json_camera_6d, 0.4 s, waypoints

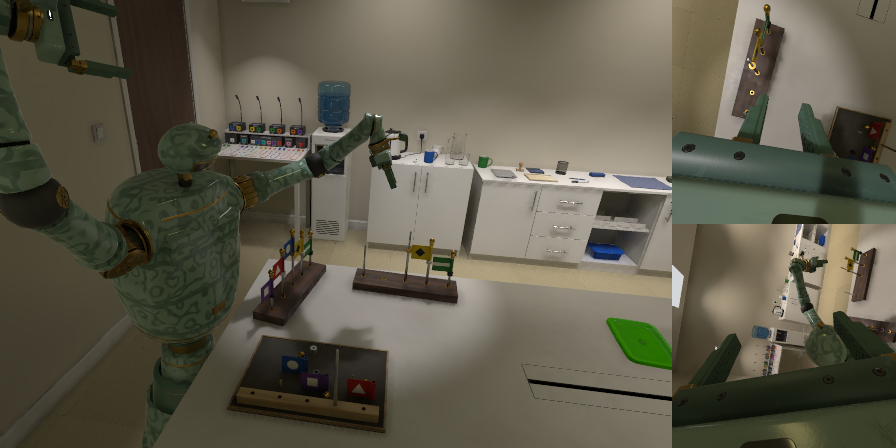R -391 -324 725, 62 -9 78, 25 96 -9, 110. L 195 -141 1401, 38 87 33, -12 39 -91, 37. Base. Camera 901, 3 -92 -40
{"right": {"position": [-0.391, -0.324, 0.725], "rotation": [0.740, -0.255, -0.622, 0.253, 0.963, -0.094], "gripper": 0.110}, "left": {"position": [0.195, -0.141, 1.401], "rotation": [0.918, -0.305, -0.252, -0.118, 0.394, -0.911], "gripper": 0.037}, "base": [0.000, 0.000, 0.000]}

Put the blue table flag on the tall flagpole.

{"right": {"position": [-0.391, -0.324, 0.725], "rotation": [0.740, -0.255, -0.623, 0.253, 0.963, -0.094], "gripper": 0.110}, "left": {"position": [0.089, -0.075, 1.321], "rotation": [0.932, -0.270, -0.240, -0.123, 0.387, -0.914], "gripper": 0.037}, "base": [0.000, 0.000, 0.000]}
